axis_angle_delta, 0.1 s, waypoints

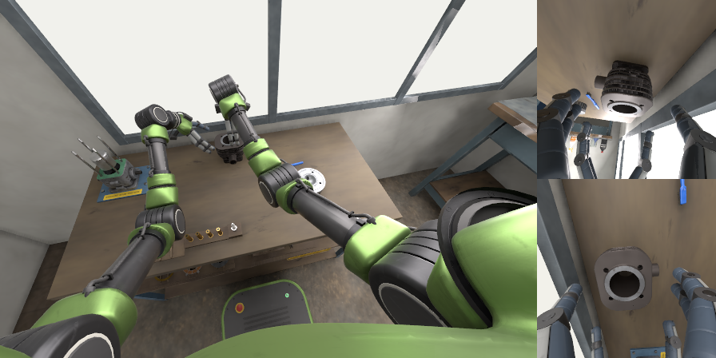R 759 -2 154, 0 0 -100, -100 0 0, 124, tips 0 -71 146, 12 70 147, -12 69 146. L 759 107 135, 1 -62 -78, 100 7 -4, 124, tips 0 71 145, 12 -70 147, -12 -70 146. Base. Camera 106 -15 709, 56 -12 -82, -22 -98 0

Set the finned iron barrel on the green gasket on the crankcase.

right position: -0.1 0.0 0.1; rotation: 0.21 -0.13 -0.97 0.4; gripper: 12.3; thumb: 0.0 0.0 0.0; index: 0.0 0.0 0.0; middle: 0.0 0.0 0.0
left position: 0.0 -0.6 -0.2; rotation: 0.61 -0.30 -0.73 5.5; gripper: 12.3; thumb: 0.0 -0.1 0.0; index: 0.0 0.0 0.0; middle: 0.0 0.1 0.0
base: 0.0 0.0 0.0
